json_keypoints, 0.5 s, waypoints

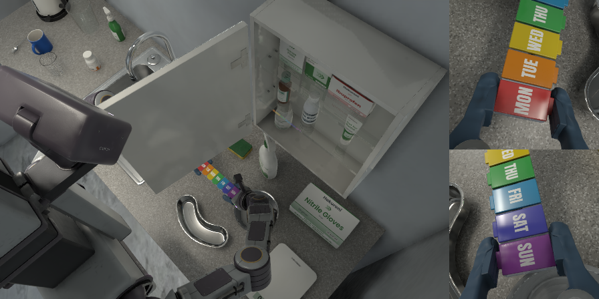R 427 -15 111, -5 73 -68, 100 7 -1, 44. L 418 134 110, 5 -68 -74, -100 -7 0, 44. Base. Camera 222 -367 1303, 23 37 -90, 74 -67 -9
{"right": {"points": [433.8, -103.2, 192.3, 395.5, -17.5, 111.0, 459.4, -13.3, 110.6]}, "left": {"points": [412.2, 215.4, 198.4, 386.2, 132.1, 110.1, 449.8, 136.6, 110.1]}, "base": [0.0, 0.0, 0.000]}

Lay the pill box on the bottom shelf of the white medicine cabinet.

{"right": {"points": [433.8, -103.6, 192.4, 400.5, -17.5, 111.1, 454.6, -14.0, 110.7]}, "left": {"points": [412.2, 215.1, 198.5, 372.1, 130.9, 110.1, 463.7, 137.2, 110.2]}, "base": [0.1, 0.0, 0.000]}
